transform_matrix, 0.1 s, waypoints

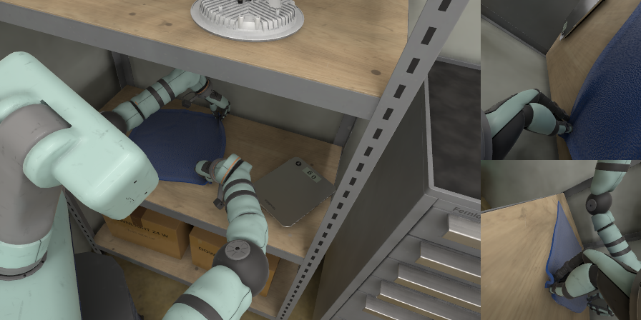R 528 294 15, 27 30 -91, -56 82 11, 0, tips 12 30 105, 18 44 106, 3 40 106. L 660 534 15, 8 16 -98, -87 49 1, 1, tips 12 -31 106, 18 -45 106, 3 -44 107. Camera 325 -264 752, 32 59 -74, 91 -42 6
right matrix: -0.784 -0.559 0.269 0.528 -0.482 0.822 0.303 0.294 -0.391 0.107 -0.914 0.015; gripper: 0.000; thumb: 0.012 0.030 0.105; index: 0.018 0.044 0.106; middle: 0.003 0.040 0.106
left matrix: -0.479 -0.874 0.081 0.660 -0.859 0.486 0.161 0.534 -0.180 0.008 -0.984 0.015; gripper: 0.001; thumb: 0.012 -0.031 0.106; index: 0.018 -0.045 0.106; middle: 0.003 -0.044 0.107

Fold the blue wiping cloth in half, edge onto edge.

right matrix: -0.783 -0.561 0.268 0.529 -0.485 0.821 0.301 0.294 -0.389 0.106 -0.915 0.021; thumb: 0.014 0.045 0.101; index: 0.017 0.034 0.102; middle: 0.004 0.035 0.103
left matrix: -0.491 -0.867 0.081 0.661 -0.854 0.498 0.153 0.534 -0.173 0.006 -0.985 0.021; gripper: 0.000; thumb: 0.014 -0.049 0.100; index: 0.017 -0.033 0.102; middle: 0.004 -0.038 0.103
